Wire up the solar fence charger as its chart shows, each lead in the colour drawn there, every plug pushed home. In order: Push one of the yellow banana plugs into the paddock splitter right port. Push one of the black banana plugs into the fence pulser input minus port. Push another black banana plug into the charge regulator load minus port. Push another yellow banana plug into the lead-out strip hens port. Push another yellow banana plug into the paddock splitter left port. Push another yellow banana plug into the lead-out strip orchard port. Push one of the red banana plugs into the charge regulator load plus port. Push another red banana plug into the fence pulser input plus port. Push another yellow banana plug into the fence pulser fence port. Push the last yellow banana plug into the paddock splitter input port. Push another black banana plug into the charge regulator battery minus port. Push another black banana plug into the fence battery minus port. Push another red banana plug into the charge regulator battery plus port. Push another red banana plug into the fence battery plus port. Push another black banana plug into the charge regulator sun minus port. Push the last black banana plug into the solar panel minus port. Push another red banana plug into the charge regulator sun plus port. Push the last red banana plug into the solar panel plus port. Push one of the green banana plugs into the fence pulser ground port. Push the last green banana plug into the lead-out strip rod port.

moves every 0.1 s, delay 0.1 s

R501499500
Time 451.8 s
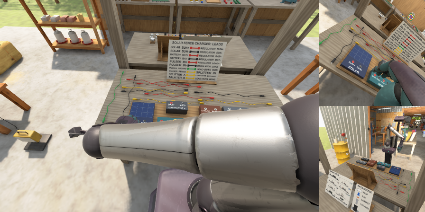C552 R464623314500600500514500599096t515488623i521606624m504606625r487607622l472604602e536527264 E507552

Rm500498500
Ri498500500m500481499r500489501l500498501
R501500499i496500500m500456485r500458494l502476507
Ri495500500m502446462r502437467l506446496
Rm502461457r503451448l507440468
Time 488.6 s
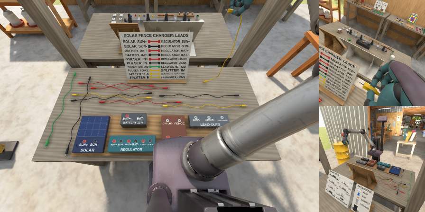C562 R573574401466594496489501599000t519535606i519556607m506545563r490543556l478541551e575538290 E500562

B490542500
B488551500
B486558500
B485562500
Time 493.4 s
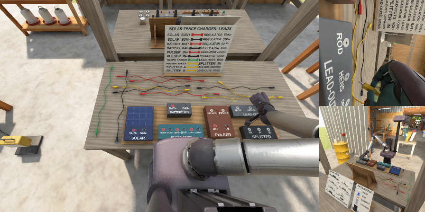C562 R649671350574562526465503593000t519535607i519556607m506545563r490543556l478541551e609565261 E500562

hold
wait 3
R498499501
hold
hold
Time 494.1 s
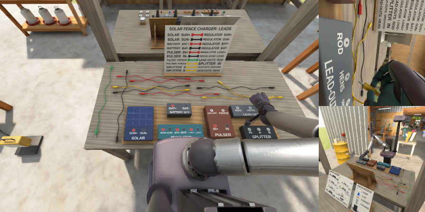C562 R649671351574562526465503593000t519535607i519556607m506545563r490543556l478541551e609564262 E500562

hold
R502505502499498499500
R505510504497497499500
R503515504
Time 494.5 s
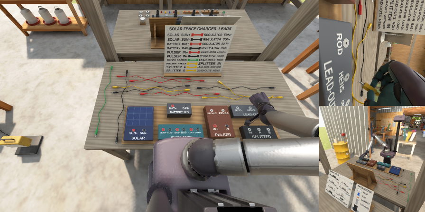C562 R649672351574562527464504593000t519535607i519556607m506545563r490543556l478541551e610566262 E500562

R499516502
R495514499
R495510498
R495507498
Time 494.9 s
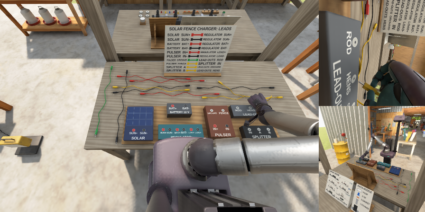C562 R649677352574562527462506592000t519535607i519556607m506545563r490543556l478541551e612569264 E500562

R495504497
R495502496
R496501495
R496500495
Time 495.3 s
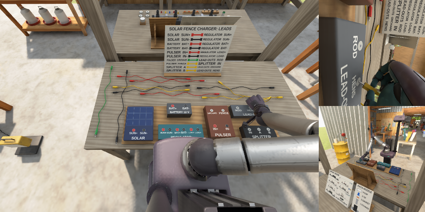C562 R648679351574562527462506592000t519535607i519556607m506545563r490543556l478541551e612569265 E500562

R496500495
R494500496
R493501497
R492501498
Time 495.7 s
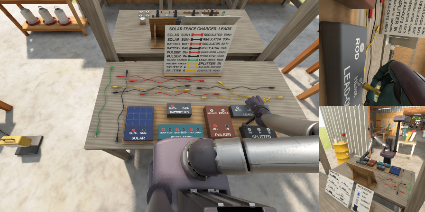C562 R647679349574562527462505592000t519535607i519556607m506545563r490543556l478541551e612569264 E500562

R492501499
R493502500
R493502500t501521489i506478478
hold
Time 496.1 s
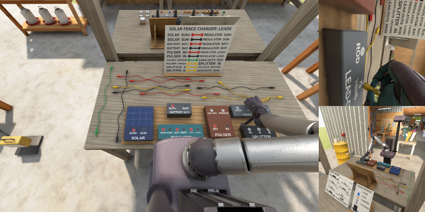C562 R645679349574562527462506592000t518535606i519556607m506545563r490543556l478541551e611568265 E500562

hold
hold
R497502499
R496503499
